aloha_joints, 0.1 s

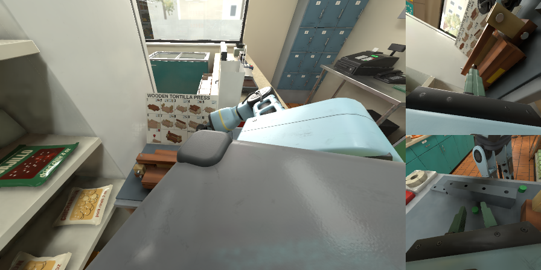R joints 71 79 -98 88 -55 96 -145, 190 -446 873, -69 52 -50, 60 80 0, 34. L joints 55 7 -100 101 -55 -48 -161, 336 -204 934, 61 -79 0, -20 -16 -97, 0. Torso joints 490. Base. Head -62 41. Camera 90 -74 1421, 35 -66 -66, -88 -47 0
[0.953, 0.127, -1.737, 1.760, -0.951, -0.829, -2.807, 0.00, 1.243, 1.384, -1.710, 1.544, -0.961, 1.683, -2.525, 0.31, 0.490, 0.000, 0.000, 0.000, -1.081, 0.722]

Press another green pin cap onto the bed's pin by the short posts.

[0.953, 0.127, -1.737, 1.760, -0.952, -0.829, -2.806, 0.00, 1.244, 1.385, -1.710, 1.545, -0.961, 1.683, -2.524, 0.31, 0.490, 0.000, 0.000, 0.000, -1.080, 0.722]
